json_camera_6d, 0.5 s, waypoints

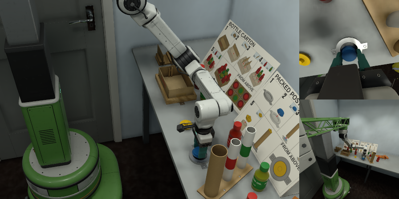R 205 208 1440, -1 75 66, 21 65 -73, 47. Base. Camera 1148, 1 -75 -66
{"arm": {"position": [0.205, 0.208, 1.440], "rotation": [0.977, -0.134, 0.164, 0.212, 0.646, -0.733], "gripper": 0.047}, "base": [0.000, 0.000, 0.000]}

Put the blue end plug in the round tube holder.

{"arm": {"position": [0.208, 0.211, 1.444], "rotation": [0.977, -0.134, 0.163, 0.211, 0.646, -0.733], "gripper": 0.037}, "base": [0.000, 0.000, 0.000]}
